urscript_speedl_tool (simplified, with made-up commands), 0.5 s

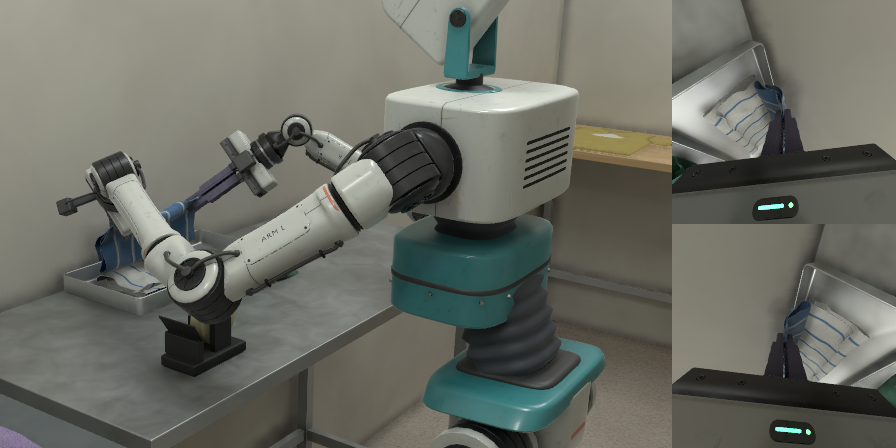R -271 506 1841, -79 60 -7, 58 72 -39, 4. L -383 505 1675, -17 57 80, -58 -72 39, 4. Base. Camera 1446, 1 28 96, 100 -3 0

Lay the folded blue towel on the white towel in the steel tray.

right: speedl(in_tool([-0.004, 0.059, -0.008, -0.09, 0.00, 0.06]), a=5)
right: rq_move(252)
left: speedl(in_tool([-0.005, -0.061, -0.007, 0.08, -0.01, -0.05]), a=5)
left: rq_move(252)
set_base([0.000, 0.000, 0.000])
